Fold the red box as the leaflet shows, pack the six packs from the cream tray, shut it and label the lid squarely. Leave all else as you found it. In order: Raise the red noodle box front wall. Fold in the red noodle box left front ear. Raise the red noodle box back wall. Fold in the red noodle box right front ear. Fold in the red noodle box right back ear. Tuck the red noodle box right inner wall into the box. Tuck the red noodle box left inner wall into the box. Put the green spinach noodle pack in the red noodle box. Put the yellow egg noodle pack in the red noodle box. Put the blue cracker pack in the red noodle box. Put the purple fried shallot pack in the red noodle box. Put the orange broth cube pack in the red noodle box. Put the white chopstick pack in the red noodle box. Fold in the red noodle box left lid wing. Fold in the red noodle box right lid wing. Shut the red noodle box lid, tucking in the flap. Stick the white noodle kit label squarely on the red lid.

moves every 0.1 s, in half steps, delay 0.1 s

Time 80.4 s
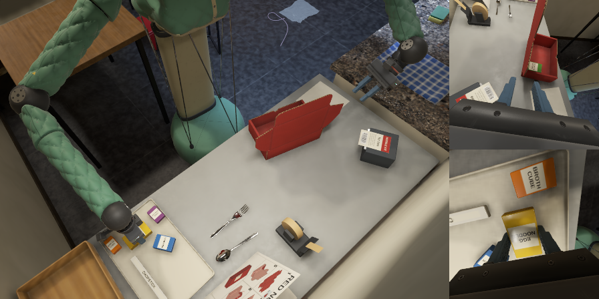C560 R403783328501600500431500572054e320698421 L606731439435571473459498591035e633678581

R509364513500496500500
R524378530502490501500e499466488
R552414556500478500500
R578448581500468500500
R594482597502462501500
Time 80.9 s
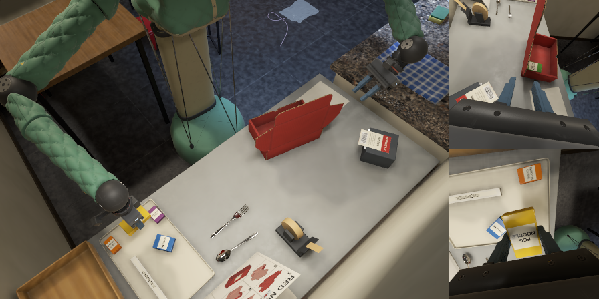C560 R413758338500600499421501562054e316689421 L606731440435571473459498591035e633678581

R597492601502460501500
R597498601500460500500
R596496603500458500500e542530479
R596496603500460500500e548530476
R595496600500460500500
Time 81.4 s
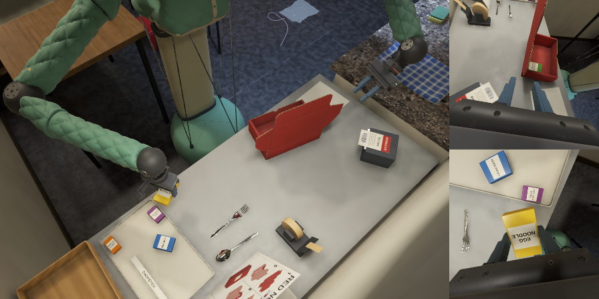C560 R437758363500600499405500530054e322694418 L606731439435571473459498591035e633678581

R598498603500460500500
R594498597500460500500
R595498600500460500500
R597498601500460500500e583544472
R595498602502460501500e587542471
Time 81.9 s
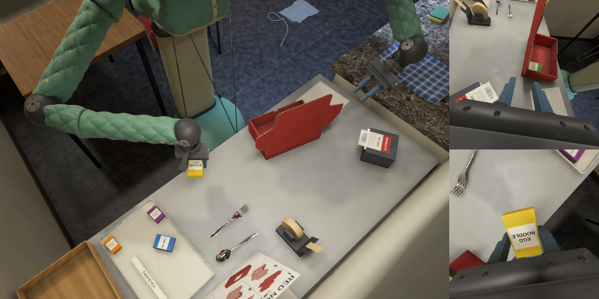C560 R462758389500600499400500494054e337704412 L606731440435571473459498591035e633678581

R595498600502460501500e596544473
R597498596501462498500e603546476
R605498593501466498500e615546477
R611496576500474500500e626544478
R619496562500482500500e640542482
